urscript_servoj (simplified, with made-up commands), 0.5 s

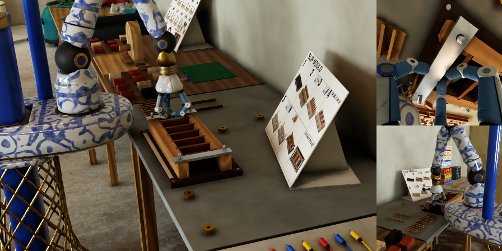R joints -30 22 -32 140 19 21 66, 356 -14 922, 1 -8 -100, 12 -99 8, 27, tips 0 -26 132, 13 13 129, -14 13 129. Torso joints 595. Base. Camera 173 -1885 1638, 12 92 -37, 99 -15 -7
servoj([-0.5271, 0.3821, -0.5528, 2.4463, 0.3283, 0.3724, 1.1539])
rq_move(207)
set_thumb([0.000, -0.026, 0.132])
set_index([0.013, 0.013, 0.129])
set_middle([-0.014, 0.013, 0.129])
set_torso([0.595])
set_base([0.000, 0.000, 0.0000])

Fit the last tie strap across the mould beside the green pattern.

servoj([-0.5221, 0.3811, -0.5519, 2.4485, 0.3291, 0.3712, 1.1487])
rq_move(200)
set_thumb([0.000, -0.029, 0.132])
set_index([0.016, 0.014, 0.129])
set_middle([-0.015, 0.014, 0.128])
set_base([0.000, 0.000, -0.0001])
